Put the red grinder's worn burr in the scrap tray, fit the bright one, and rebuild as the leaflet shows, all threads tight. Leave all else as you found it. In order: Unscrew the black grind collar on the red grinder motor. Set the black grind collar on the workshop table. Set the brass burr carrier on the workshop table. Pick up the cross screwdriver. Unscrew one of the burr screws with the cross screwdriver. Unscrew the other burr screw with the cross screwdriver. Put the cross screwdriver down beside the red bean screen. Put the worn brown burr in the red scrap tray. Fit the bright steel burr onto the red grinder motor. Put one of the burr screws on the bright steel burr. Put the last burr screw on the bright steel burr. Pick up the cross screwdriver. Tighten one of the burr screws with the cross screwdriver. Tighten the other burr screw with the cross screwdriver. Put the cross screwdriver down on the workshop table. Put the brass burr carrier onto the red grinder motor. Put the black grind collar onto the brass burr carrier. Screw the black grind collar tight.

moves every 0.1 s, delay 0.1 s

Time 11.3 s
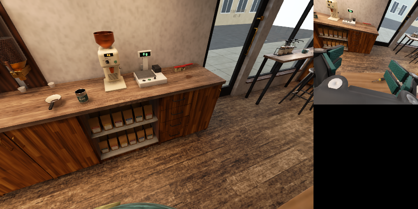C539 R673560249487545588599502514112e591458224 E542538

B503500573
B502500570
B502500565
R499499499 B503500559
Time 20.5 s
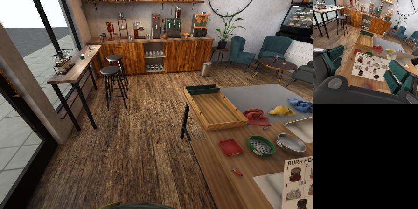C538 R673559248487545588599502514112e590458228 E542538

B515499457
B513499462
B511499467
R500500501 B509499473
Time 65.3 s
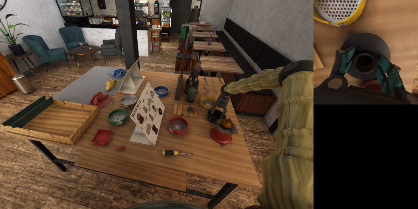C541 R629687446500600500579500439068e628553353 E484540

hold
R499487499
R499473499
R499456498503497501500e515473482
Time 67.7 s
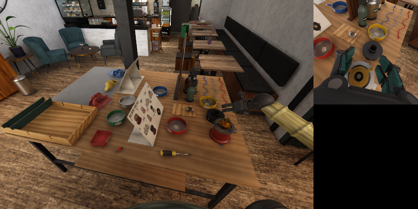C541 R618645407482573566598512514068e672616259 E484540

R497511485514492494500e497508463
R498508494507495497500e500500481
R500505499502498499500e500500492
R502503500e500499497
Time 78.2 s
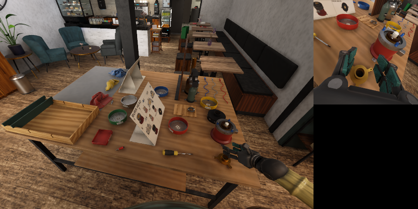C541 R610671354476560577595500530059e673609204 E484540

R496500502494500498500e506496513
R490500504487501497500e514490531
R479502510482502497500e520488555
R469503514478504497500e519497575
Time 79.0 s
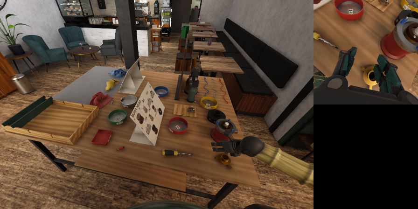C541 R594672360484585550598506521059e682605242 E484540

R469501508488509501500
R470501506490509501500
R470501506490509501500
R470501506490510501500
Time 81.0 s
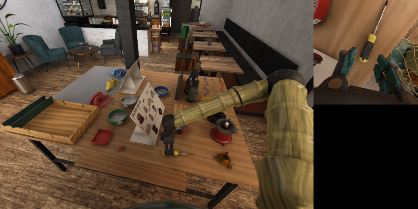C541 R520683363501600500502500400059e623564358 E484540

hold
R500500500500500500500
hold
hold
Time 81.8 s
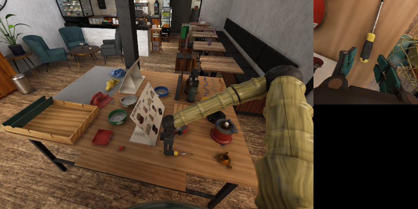C541 R519684363500600500497500400059e620561360 E484540

R499499499e479471506
Re479471505
Re477471505
Re474471505
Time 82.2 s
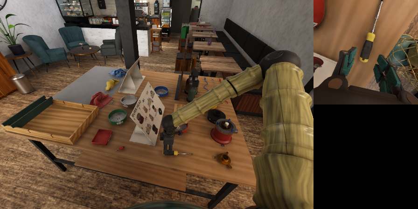C541 R519683363500600500497500400059e611548362 E484540

Re472471504
Re470471503
Re470472502
Re468473502
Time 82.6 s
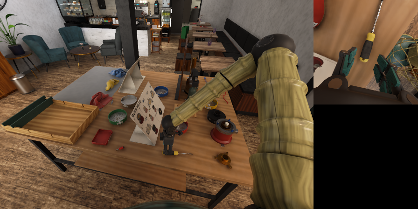C541 R519683363500600500497500400059e600536364 E484540

Re465473501
Re464474500
Re463476499
Re462477498
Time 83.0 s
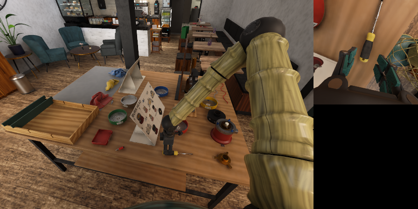C541 R519683363500600500497500400059e585525364 E484540

Re460479497
R500500499e459480497
Re458482496
Re458483494
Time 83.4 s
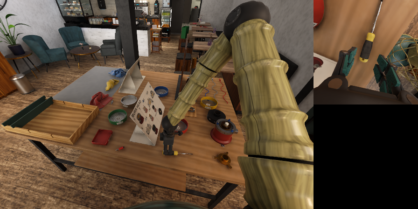C541 R519683363500600500497500400059e568516363 E484540

Re457485493
Re457487492
Re457489492
Re458491491
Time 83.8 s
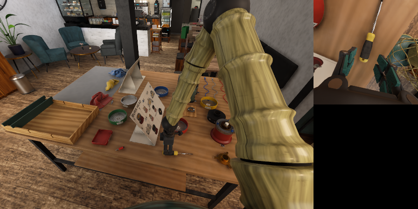C541 R519683363500600500497500400059e550509360 E484540

Re465494492
Re481498496
Re495499499
Re500500500
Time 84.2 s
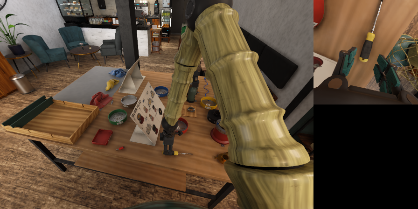C541 R520683363500600500497501400059e536506357 E484540

Re500500500
Re500500500
Re500500500
Re500500500
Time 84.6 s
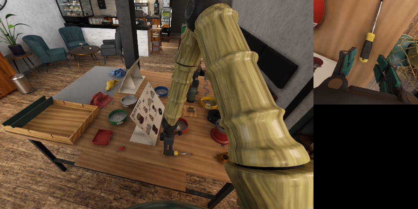C541 R519683363500600500497500400059e536506357 E484540

R500500500500500500493
R502504500e506505504
R505509500499500500500e512510508
R507512500e516513510
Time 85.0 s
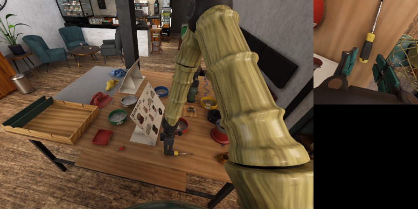C541 R520684363500600500497500400052e537507357 E484540

R507512501e518513510
R504514501500500501500
R500517500
R499517501
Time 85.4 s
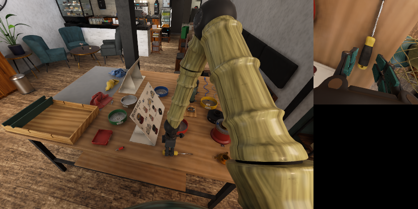C541 R522691364499600499497499400052e544513362 E484540

R500515501
R500510500
R500506499
hold
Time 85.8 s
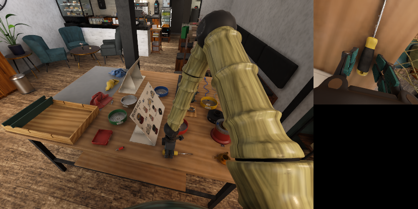C541 R522696363500600499497499400052e548521366 E484540

R499501500
hold
R500500499
hold
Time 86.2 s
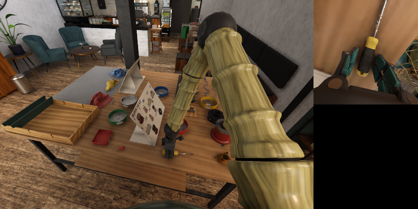C541 R522697364499600499497499400052e549522366 E484540

R500500500500500500460
R500500500500500500460
R500500500500500500460
R500499500500500500467
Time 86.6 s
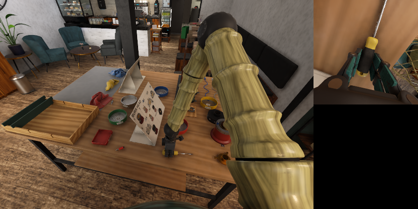C541 R522697364499600499497499400033e550522367 E484540

hold
R499500499
hold
hold
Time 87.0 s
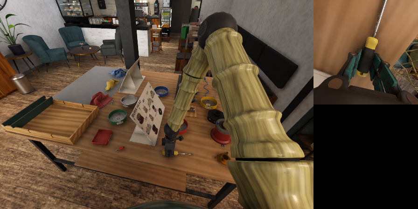C541 R522697363499600499497499400032e550522367 E484540

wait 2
R500489500
R502478501
R507467504500499499500e500466483
R516463509500496499500e527468483
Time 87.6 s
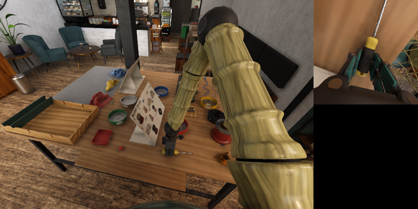C541 R522694363499600499497499400032e547517363 E484540

R530472517500492500500e556481488
R542486524500487500500e578499493
R547495527500482500500e585510493
R547497528500477500500e573512491
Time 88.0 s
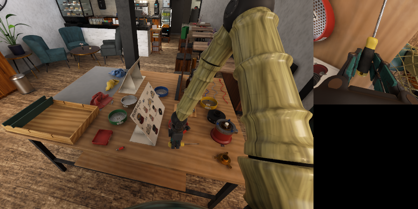C541 R534681371500600500509500400032e569509359 E484540

R545497527500472499500e563514489
R545498527501468499500e563518486
R544501526501465499500e560521484
R541502525501463499500e554523484
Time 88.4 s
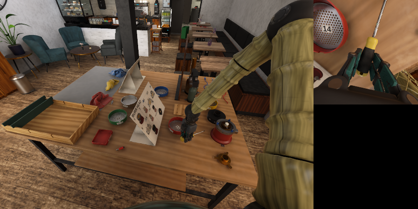C541 R554680383499600499547499412032e601515354 E484540

R537504523501461499500
R532504520501459499500
R528506517501458499500
R522508513501457499500e526522492
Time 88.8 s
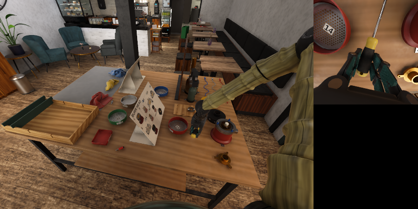C541 R570682393500600499588500452032e622525347 E484540

R515513509500463500500
R507521505500480500500
R501522501
R498511500
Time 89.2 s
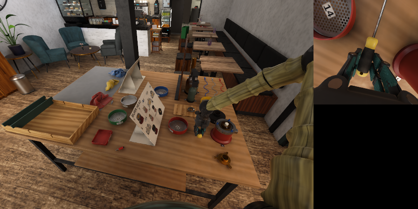C541 R577688397500600499600500500032e629535347 E484540

R498501499501500500500
hold
hold
R499505500
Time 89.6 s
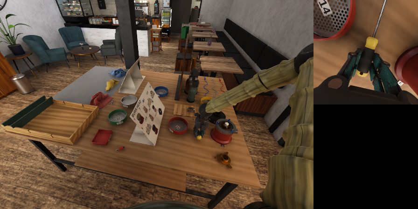C541 R578691397500600500600500501032e628536348 E484540

R499510500
R499511500
R499509500e500508503
R500506499e500506502
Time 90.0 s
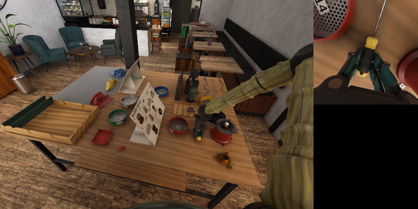C541 R578695397500600499600500500032e626538350 E484540

R500503499
R499501500
hold
hold
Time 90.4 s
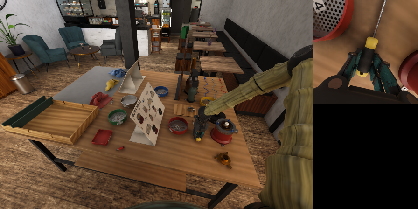C541 R577697397500600500600500500032e626540351 E484540

hold
R500501499
R500502499
hold
hold
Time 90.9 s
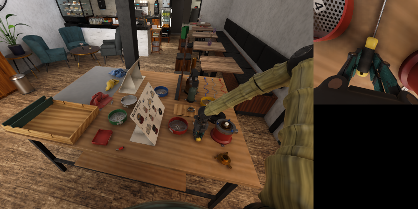C541 R578697397500600500600500500032e626540351 E484540

R500502500500500500516
hold
hold
hold
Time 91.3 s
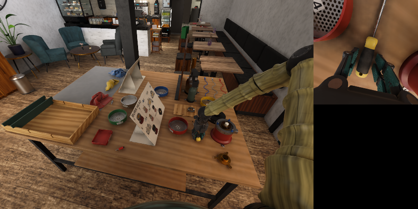C541 R578698397500600500600500500048e626540351 E484540

R499499499
hold
hold
hold
R500489500
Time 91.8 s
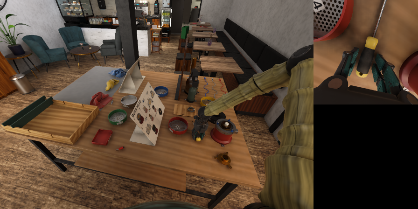C541 R578698397500600500600500500049e626540351 E484540

R500479499500503500500
R499475499500516500500e505484490
R499478499500531500500e500483493
R499482500500541500500e495482496
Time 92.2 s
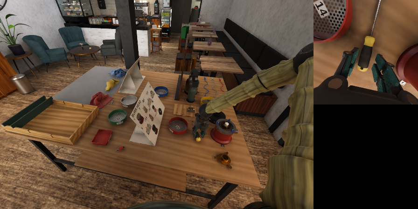C541 R578691397500600500600500490049e628535348 E484540

R499486500500545500500
R499489500500546500500
R500490500500546500500
R499492499500546501500e484482502
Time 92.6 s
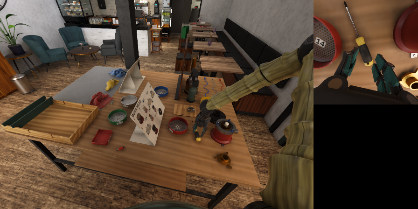C541 R577685397500600500579500438049e623527347 E484540

R499492499501546501500e482483503
R500493499501546500500
R499494500500546501500
R498494500500546501500
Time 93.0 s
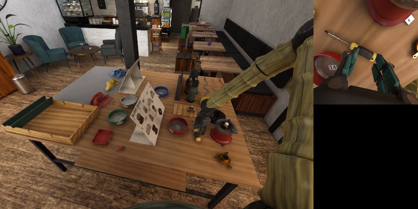C541 R577682397499600502520502402049e614519349 E484540

R500495499501546501500
R500495499502546501500
R499496499502546502500
R499496499501545502500e472489504
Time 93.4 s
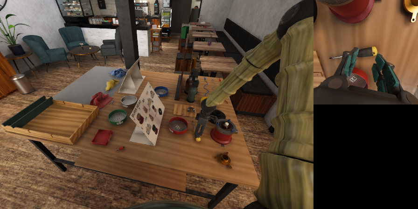C541 R578680397499600503452502412049e600511352 E484540

R500497499501545502500e474491504
R500497499502546503500
R500498500502546503500
R499498500503546503500
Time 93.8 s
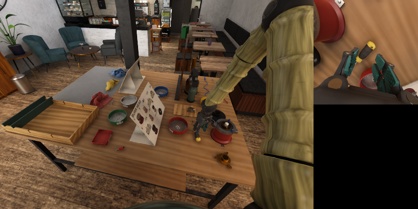C541 R577678396499600507404501471049e587507353 E484540

R499498499503545504500
R500498499503545505500
R501499499504545506500
R500499499504545506500
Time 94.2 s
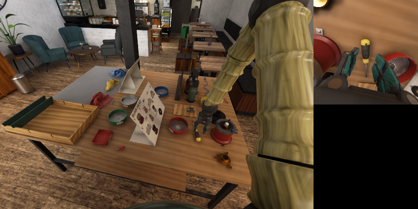C541 R578677396500599511408495539049e579505355 E484540

R499499499504545507500
R499499500505545507500
R500500500505544508500
R500501499506544510500
